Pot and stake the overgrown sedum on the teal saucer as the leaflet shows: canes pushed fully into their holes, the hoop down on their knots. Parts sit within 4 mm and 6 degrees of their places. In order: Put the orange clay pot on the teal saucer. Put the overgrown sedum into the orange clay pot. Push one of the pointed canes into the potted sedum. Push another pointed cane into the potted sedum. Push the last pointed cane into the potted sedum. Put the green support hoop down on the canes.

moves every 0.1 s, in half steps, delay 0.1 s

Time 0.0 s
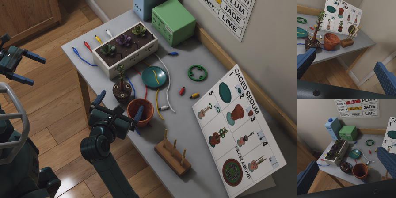C560 R490779412530540587592511463110e503811323 L411828469594524474481475405110e335883460

hold
B501498500
B505494502
B510489504
B515483505
B520478506
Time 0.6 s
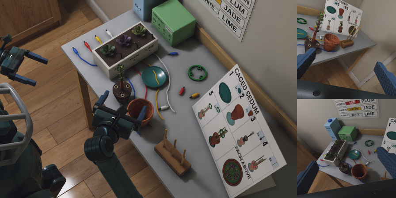C560 R494779411529540587593511464110e506811323 L414828469594524475481475405110e338883459

B524473508
B527470509
B530466510
B532464511
B533463511
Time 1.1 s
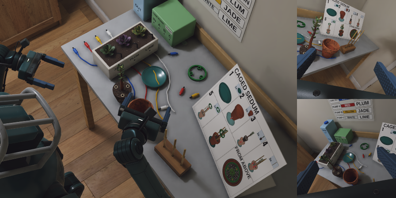C560 R512779410526540588594511467110e526811322 L431828465595524478484475405110e354883454

B534463511
B533464511
B532465511
B529468510
B526470509
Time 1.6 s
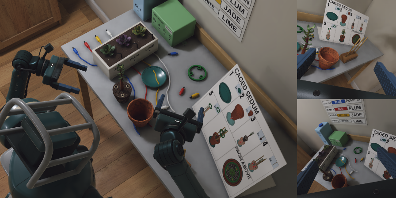C560 R536779410523540589595511471110e553811322 L452828461595524482488475404110e376883447

B522475507
B519479506
B514484504
B509490503
B504496501
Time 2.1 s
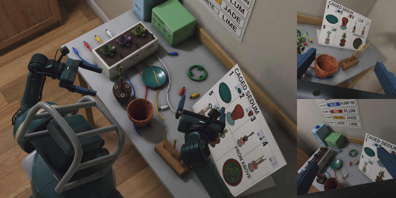C560 R550779410521540589596511473110e571811323 L466828459596524484490475404110e390883443

hold
hold
hold
hold
hold
L511516495505504504460
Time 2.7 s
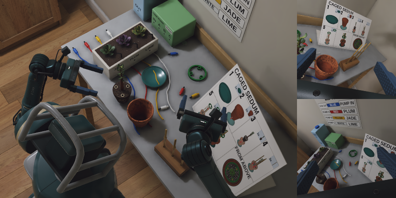C560 R551779410521540589596511473110e572811323 L466828459596524484490475404110e392883443

L524534490511510510460
L535550485515516516460
L539556483519518519460
L539558483522520519460
L536554482523520521460
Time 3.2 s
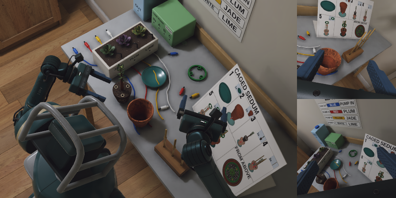C560 R551779410521540589596511473110e572811323 L474839456590537477481485403077e391882444

L535552480522522524468
L532550480522522524500
L532550480523522521500
L532552480523520521500
L534556486523520521500e526480541
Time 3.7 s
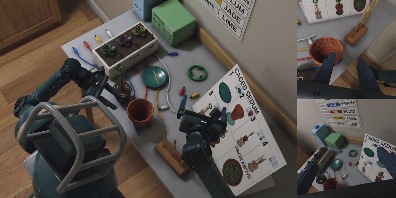C560 R551779410521540589596511473110e572811323 L483853451575560470464499407040e391876454

L536558494523520521500e535484537
L535554499518518517500e537490529
L529544501513512513500
L516526499507506507500
hold
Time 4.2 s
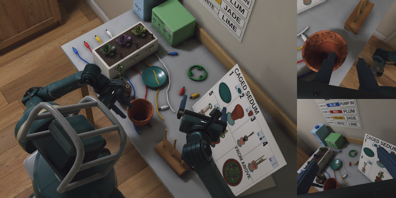C560 R551779410521540589596511473110e573811323 L492866449559575471450507414040e399872463

hold
hold
L511518495
L522538491499500498500
L529548489
L524548490
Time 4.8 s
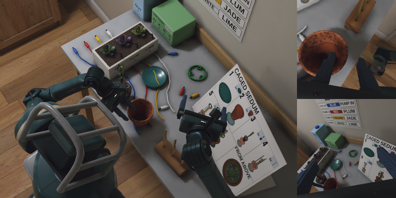C560 R551779410521540589596511473110e573811323 L494871448559575471450507414040e401873461

L520540490
L516530492
L510518496
L502506499
hold
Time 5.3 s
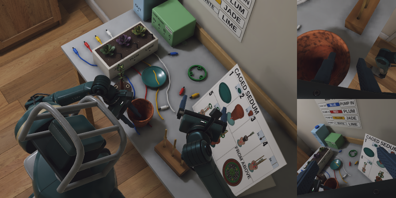C560 R551779410521540589596511473110e572811323 L499880446559575471450507414040e402877458

L500498500500500500460
hold
L500500500
hold
hold
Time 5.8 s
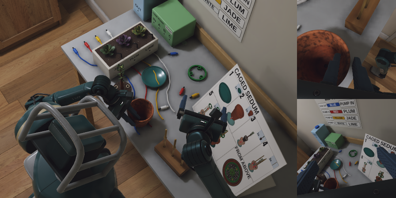C560 R551779410521540589596511473110e573811323 L499880446559575471450507414019e402877458

hold
hold
hold
L500470500
L501436502e532488527
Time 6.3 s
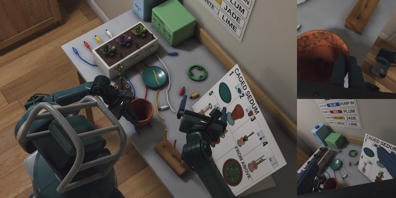C560 R551779410521540589596511473110e573811323 L499880446559575471450507414008e401877458

L500408504e548478538
L502398506e558470546
L505392511502502499500e561454556
L507394515e548432564
L510394524502502499500e534414569
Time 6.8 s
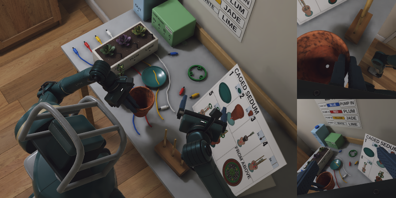C560 R551779410521540589596511473110e573811323 L499855448559575471449506414008e414870468

L512400535e527414558
L520410551501502497500e523418547
L529424565e522426536
L537450581502502499500
L540476590
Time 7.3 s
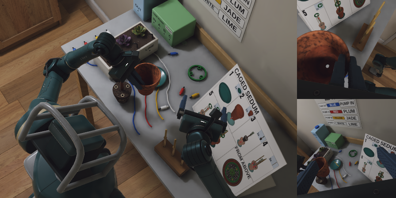C560 R551779410521540589596511473110e572811323 L505831460558575469447507415008e422848482

L544504595
L544522593502502499500
L542542589
L539554584
L530568578502500499500
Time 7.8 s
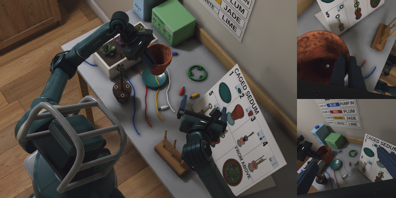C560 R551779410521540589596511473110e573811323 L516836484558575468446506416008e429843484

L522576569502502499500
L507590557
L494596539
L476600522
L467596507501502502500e458546482
